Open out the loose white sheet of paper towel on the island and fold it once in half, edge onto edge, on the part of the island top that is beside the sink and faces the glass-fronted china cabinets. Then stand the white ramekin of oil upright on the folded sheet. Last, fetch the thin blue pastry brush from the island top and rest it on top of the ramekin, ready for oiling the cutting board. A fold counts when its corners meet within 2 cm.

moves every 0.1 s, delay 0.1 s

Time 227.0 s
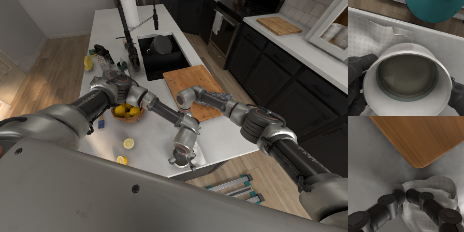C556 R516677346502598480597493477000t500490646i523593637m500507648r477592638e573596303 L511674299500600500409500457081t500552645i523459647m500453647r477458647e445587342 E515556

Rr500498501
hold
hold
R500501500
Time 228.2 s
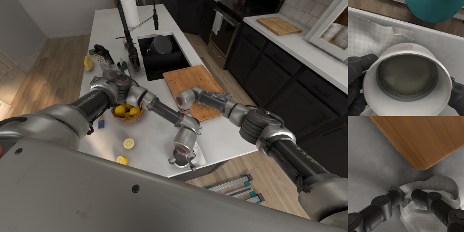C556 R516678346502598480597493476014t500483645i523601631m500515646r477599633e573597303 L511674299500600500409500457081t500552645i523459647m500453647r477458647e446587342 E515556

hold
hold
R500494500
R500489501
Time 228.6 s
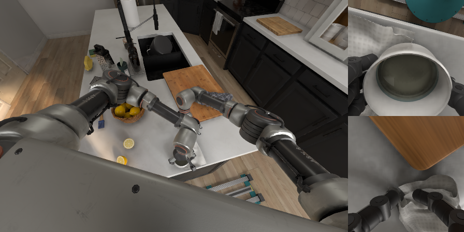C556 R516677346502598480597493476015t500483645i523602629m500516646r477599632e573596303 L511674299500600500409500457081t500552645i523459647m500453647r477458647e446587342 E515556

R500486502
R501485502500500501500t500497500m500503500
R503483503501498503500t500493500m500507500
R504483505502496504500t500494500m500506500e514497500
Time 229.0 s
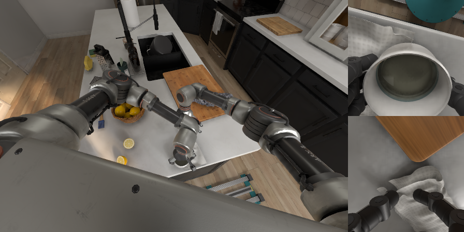C556 R517670346501598481597495477020t500480645i523602629m500518646r477599632e577594304 L511674299500600500409500457081t500552645i523459647m500453647r477458647e446587342 E515556

R504484505502496504500
R505487504502496504500
R502492503
hold
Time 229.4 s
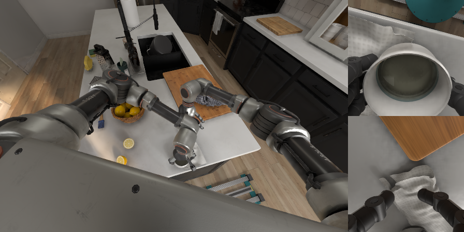C556 R518664348497599484599501483028t500476645i523602629m500522647r477599632e581592304 L511674299500600500409500457081t500552645i523459647m500453647r477458647e445587342 E515556

hold
hold
L501496499
L502491499
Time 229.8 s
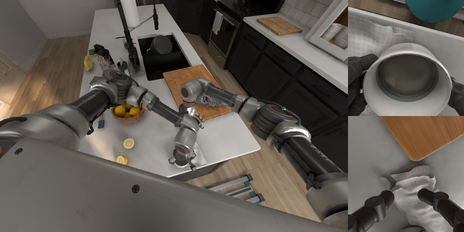C556 R518664348497599483598500483028t500476645i523602629m500522647r477599632e581592304 L511673299500600500410500457081t500552645i523459647m500453647r477458647e446587342 E515556

L504488499
L506489498
L509491497
L511494497
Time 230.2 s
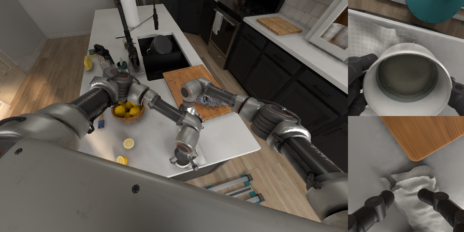C556 R518664348497599483598500483028t500476645i523602629m500522647r477599632e581592304 L513669298500600500410500457081t500552645i523459647m500453647r477458647e447585343 E515556

L508497498
hold
hold
hold
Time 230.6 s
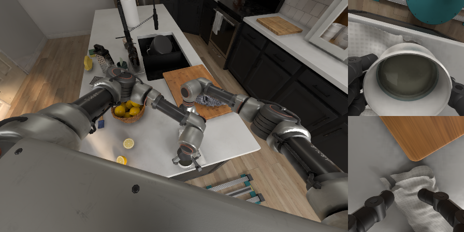C556 R518664348497599483598500483028t500476645i523602629m500522647r477599632e581592304 L515668297500600500409500457081t500552645i523459647m500453647r477458647e450585342 E515556

hold
R507498501500502500500 L500499500
R514495504500505500500
R522492507501508500500
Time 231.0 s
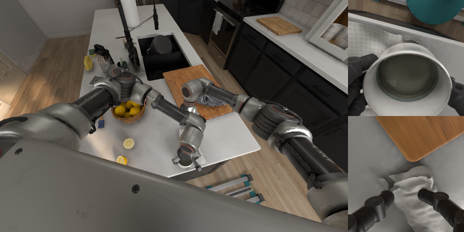C556 R521663349496599483598500479028t500476645i523602629m500522647r477599632e584592304 L515668297500600500409500457081t500552645i523459647m500453647r477458647e450585342 E515556

R528490508501511499500 L501499502
R532488509501512499500 L504497508
R533487510501512500500 L507495515
R532488510501512500500 L508494521
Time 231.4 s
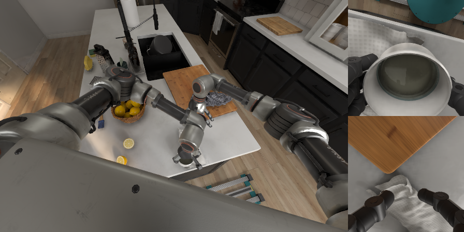C556 R534658353494599486593500463028t500476645i523602629m500522647r477599632e594589302 L517667301500600500409500457081t500552645i523459647m500453647r477458647e450584343 E515556

R529489509500511499500 L508495525
R522492506500508499500 L506497527
R515495504500505500500 L505499529
R507497502500503500500 L504499529
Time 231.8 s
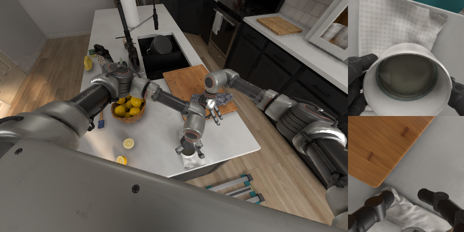C556 R543655356493599487588500452028t500476645i523602629m500522647r477599632e600587300 L519666311499600500410499457081t500552645i523459647m500453647r477458647e448581344 E515556

L504500529
L503502525
L502505519
L501509511
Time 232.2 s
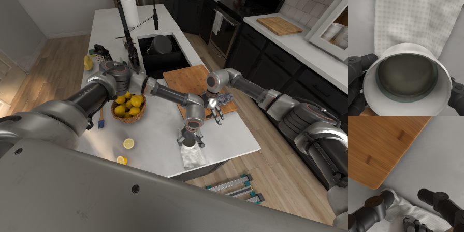C556 R544654356493599487587500450028t500476645i523602629m500522647r477599632e601587300 L521667322500600500409499457081t500552645i523459647m500453647r477458647e447580344 E515556

L501511504
L500510500501500499500
L500508500
L500507500
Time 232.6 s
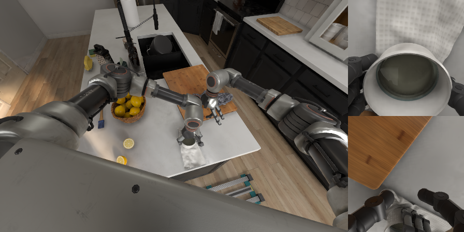C556 R544654356493599487587500450028t500476645i523602629m500522647r477599632e601587300 L522672324500600500410500457081t500552645i523459647m500453647r477458647e447582344 E515556

L500506500
hold
hold
hold
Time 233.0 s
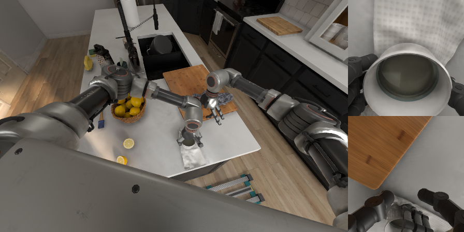C556 R544655356493599487587500450028t500476645i523602629m500522647r477599632e601587300 L522674324500600500410501457081t500552645i523459647m500453647r477458647e447583343 E515556

hold
Lt500483500m500515498
L500500500t500492501i500505500m500507500r500505500
Lt500501500i500499500m500499500r500499500
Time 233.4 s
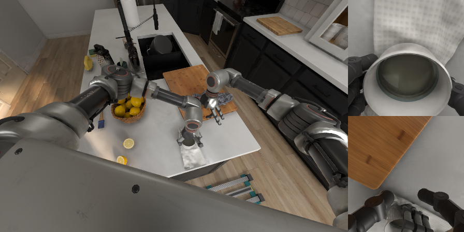C556 R544655356493599487587500450028t500476645i523602629m500522647r477599632e601587300 L522674324500600500410501457082t500552645i523458647m500453646r477458647e447583343 E515556

hold
Lt500501500i500498500m500499500r500498500
Lt500501500i500498500m500498500r500498500
Lt500503500i500497500m500497500r500497500
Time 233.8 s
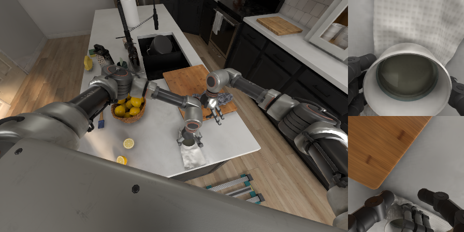C556 R544655356493599487587500450028t500476645i523602629m500522647r477599632e601587300 L522674324500600500410501457086t500554645i523456647m500451647r477456647e447583343 E515556

L500500500t500508500i500488500m500491500r500488500
Lt500512500i500484500m500488500r500484500
Lt500509500m500491500
Lt500503500m500496500
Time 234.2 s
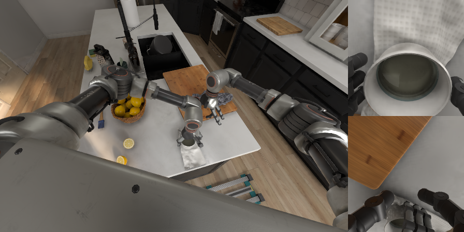C556 R544655356493599487587500450028t500476645i523602629m500522647r477599632e601587300 L522674324500600500410501457104t500563645i523443647m500441647r477443647e447583343 E515556

Lt500499500
hold
hold
hold
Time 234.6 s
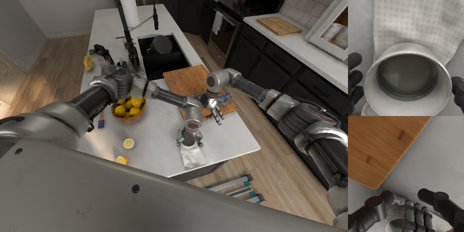C556 R544655356493599487587500450028t500476645i523602629m500522647r477599632e601587300 L522674324500600500410501457106t500562645i523440647m500439647r477440647e447583343 E515556

hold
L500491500500500501500
L500481500
L500473500
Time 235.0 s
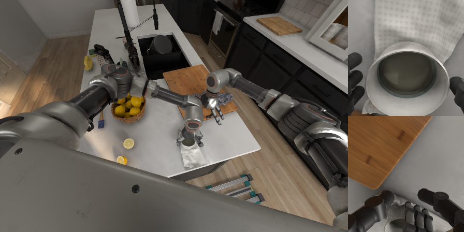C556 R544655356493599487587500450028t500476645i523602629m500522647r477599632e601587300 L522670324500600500409500458106t500563645i523440647m500439647r477440647e447581344 E515556

L499469499t500503500i500497500m500498500r500497500
L494470496499500500500m500497500
L486474492m500498500
L473483486
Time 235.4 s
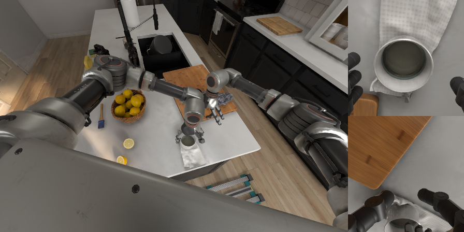C556 R544655356493599487587500450028t500476645i523602629m500522647r477599632e601587300 L518657322500600500409500457111t500565645i523437647m500437647r477437647e443574346 E515556

R498500500500499500500t500503500m500497500r500504497 L462493480
R491503498500494499500t500504499m500495499 L457498477
R483506496500489499500t500513496i500496504m500481493r500501499 L457498477
R477508494499485499500t500502500i500501500m500497500r500501499 L458498478
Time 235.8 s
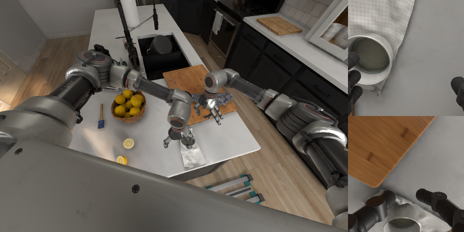C556 R542655355494599487590499456022t500479644i523602629m500518646r477602630e600587301 L503655314500600500409500457111t500566645i523437647m500437647r477437647e432572347 E515556

R473509493499482498500t500509497i500497503m500488496r500498501 L461499480
R471509493499481498500t500496502i500501499m500508503r500501499 L469499484
R471509492499482498500 L479499489
R472510492499482498500r500502498 L490500495
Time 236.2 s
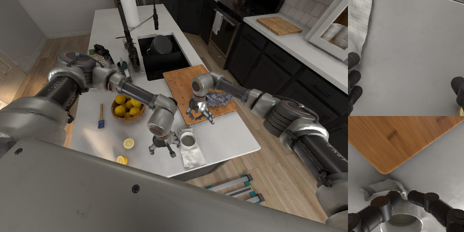C556 R529660352502599485599496484014t500483644i523601631m500515645r477602630e588588305 L488654306500600500409500457111t500566645i523437647m500437647r477437647e418571345 E515556

R472510493499481499500i500502498
R472510493499481499500 L501500500
R473509493499482499500i500503497
R476508493500484499500
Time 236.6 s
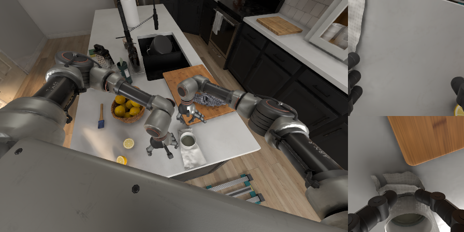C556 R518664349507598484599494509020t500480645i523600631m500518646r477602629e578589306 L487654306500600500409500457111t500566645i523437647m500437647r477437647e417571344 E515556

R481506494500487499500
R489503497
R497501499500498500500
hold
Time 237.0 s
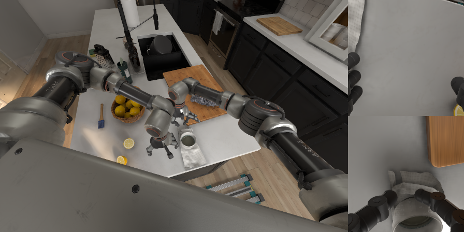C556 R512666348511598485597493524020t500480645i523600631m500518646r477602629e570589307 L487654306500600500409500457111t500566645i523437647m500437647r477437647e418571345 E515556

hold
hold
hold
R496505498500497499500t500502500i500502498m500499500
